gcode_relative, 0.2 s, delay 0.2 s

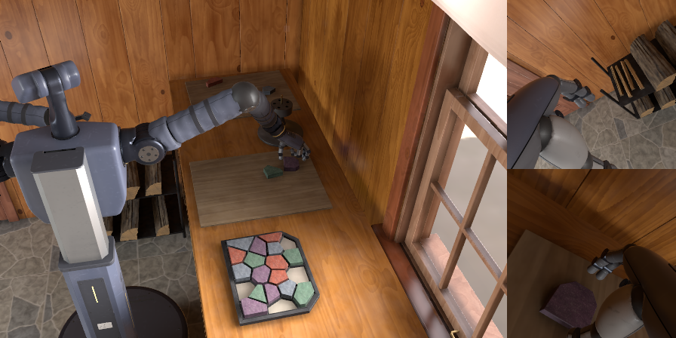R 270 -748 878, 0 0 -100, -15 -99 0, 74, tips 15 2 124, 23 92 126, 6 91 126, -10 41 66, -22 39 59. L 412 84 946, 0 0 -100, -99 -15 0, 85, tips 15 3 125, 24 -97 125, 6 -97 126, -10 -40 66, -21 -39 59. Base. Camera -1251 -311 2143, 75 -14 -64, -18 -98 0

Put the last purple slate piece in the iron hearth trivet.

T1 G91 G1 X-0.1 Y0.2 Z-8.4 A-0.2 B0.0 C-0.2 S60.4
T1 M100 (thumb) 0.1 3.0 0.0
T1 M100 (index) 0.0 -1.6 0.0
T1 M100 (middle) 0.0 -3.2 0.0
T2 G91 G1 X0.0 Y0.0 Z0.0 A0.0 B0.0 C0.0 S85.3
